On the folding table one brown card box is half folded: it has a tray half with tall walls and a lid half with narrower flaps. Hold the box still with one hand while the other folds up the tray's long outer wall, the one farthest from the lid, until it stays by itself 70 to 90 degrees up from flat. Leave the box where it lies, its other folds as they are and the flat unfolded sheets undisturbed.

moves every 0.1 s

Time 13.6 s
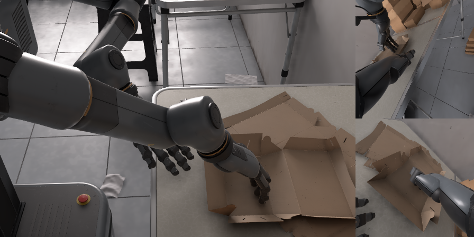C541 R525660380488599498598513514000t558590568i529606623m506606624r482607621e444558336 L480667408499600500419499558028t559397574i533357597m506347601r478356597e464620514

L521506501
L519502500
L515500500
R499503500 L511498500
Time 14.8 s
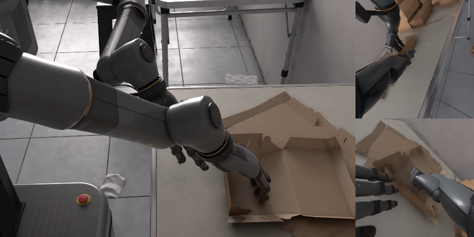C541 R525660380488599498598513514000t558590568i529606623m506606624r482607621e444558336 L494663408500600500419500558028t559397574i533357597m506347601r478356597e466615514

L503500500
hold
L496501500
L490503500
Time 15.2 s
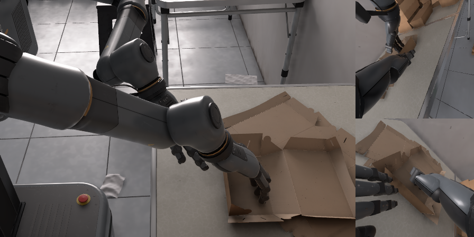C541 R525660380488599498598513514000t558590568i529606623m506606624r482607621e444558336 L493663408500600500419500558028t559397574i533357597m506347601r478356597e466615514

L486504500
L485504500
L490503500
hold
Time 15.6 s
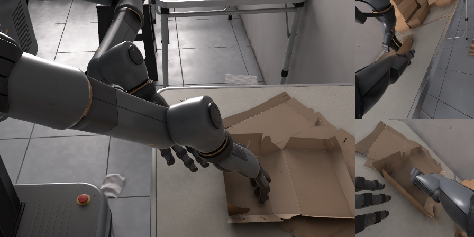C541 R525660380488599498598513514000t558590568i529606623m506606624r482607621e444558336 L488664408500600500419500558028t559397574i533357597m506347601r478356597e465617514

hold
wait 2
R498493499 L495500500
R498480499 L489500500
R496466499 L484499500
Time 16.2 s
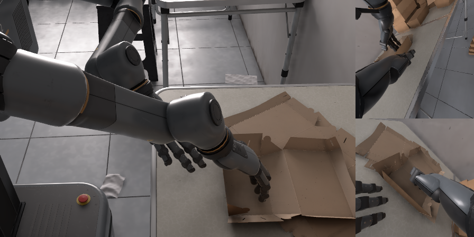C541 R525656379487599498598513514000t558590568i529606623m506607625r482607621e442556335 L486664408499600500419500558028t559397574i533357597m506347601r478356597e465618514

R492458499 L479497499
R488455497 L478495500e500500499
R486457496 L479494500e500500499
R484461496 L482494500e500501498
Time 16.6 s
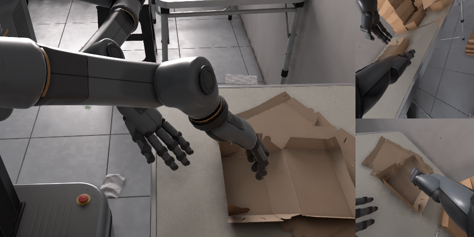C541 R520637378487599498598513514000t558590568i529606623m506607625r482607621e432552329 L477662408500600500419500558028t559397574i533357597m506347601r478356597e464619514

R483466496 L483494499e501500497
R486474496 L487495499
R490482497 L491496500
R495491499 L496498500
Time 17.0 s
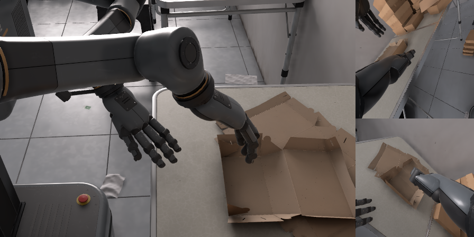C541 R514625377487599498598513514000t558590568i529606623m506607625r482607621e423553323 L471660408500600500419500558028t559397574i533357597m506347601r478356597e465619513

R499497500 L499499500
hold
hold
hold
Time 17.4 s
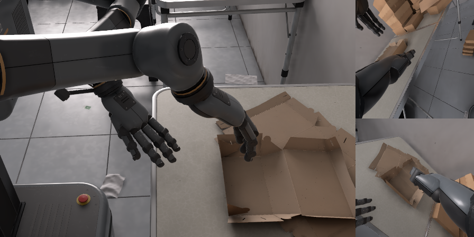C541 R514625377486599498598514514000t558590568i529606623m506607625r482607621e423553323 L471660408500600500419500558028t559397574i533357597m506347601r478356597e465619513

hold
hold
hold
hold
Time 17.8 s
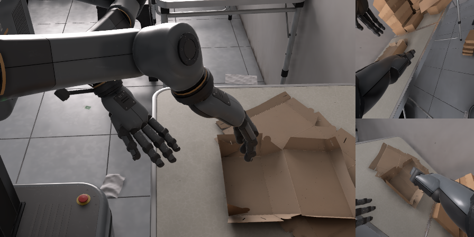C541 R514625377486599498598514514000t558590568i529606623m506607625r482607621e423553323 L471660408500600500419499558028t559397574i533357597m506347601r478356597e465619513

hold
hold
hold
hold
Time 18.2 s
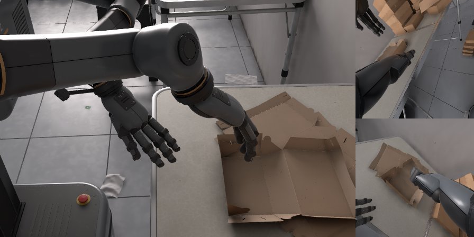C541 R514625377486599498598514514000t558590568i529606623m506607625r482607621e423553323 L471660408500600500419499558028t559397574i533357597m506347601r478356597e465619513

done
